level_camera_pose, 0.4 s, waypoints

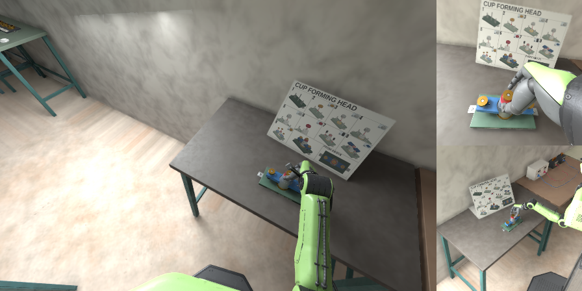R 286 658 380, -29 91 31, 73 0 68, 24, tips 15 20 124, 15 74 126, 6 44 74, -10 40 66. Base. Camera 767, 0 78 62, 100 0 0
R571664345471591531573500568024t500500500i500500500m500500500r500500500 B500500500

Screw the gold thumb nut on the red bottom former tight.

R571664345489599506545500589024i500500499
